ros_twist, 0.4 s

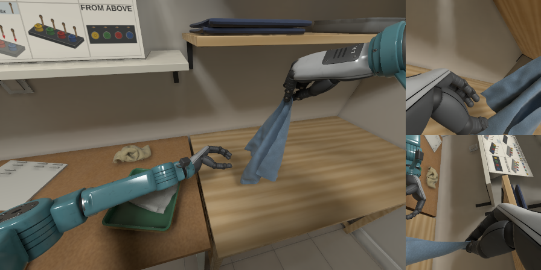R 436 -287 423, 54 -22 -82, 64 73 22, 0, tips 10 45 123, 17 52 126, 6 45 63. L 478 -173 183, -30 -93 -21, -95 31 0, 31, tips 15 -24 124, 21 -70 126, 4 -70 126. Base. Head -12 38. Camera 178 -18 552, 77 -16 -62, -21 -98 0

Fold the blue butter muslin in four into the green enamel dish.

right_twist: {linear: {x: 0.000, y: 0.000, z: 0.000}, angular: {x: 0.00, y: 0.00, z: 0.00}}
right_gripper: {position: 0.000}
right_thumb: {thumb_x: 0.000, thumb_y: 0.000, thumb_z: 0.000}
right_index: {index_x: 0.000, index_y: 0.000, index_z: 0.000}
right_middle: {middle_x: 0.000, middle_y: 0.000, middle_z: 0.000}
left_twist: {linear: {x: 0.091, y: -0.043, z: 0.000}, angular: {x: -0.05, y: 0.01, z: -0.14}}
left_gripper: {position: 0.031}
left_thumb: {thumb_x: 0.000, thumb_y: 0.000, thumb_z: 0.000}
left_index: {index_x: 0.000, index_y: 0.000, index_z: 0.000}
left_middle: {middle_x: 0.000, middle_y: 0.000, middle_z: 0.000}
cmd_vel: {linear: {x: 0.000, y: 0.000}, angular: {z: 0.000}}
head: {pan: 0.00, tilt: 0.00}
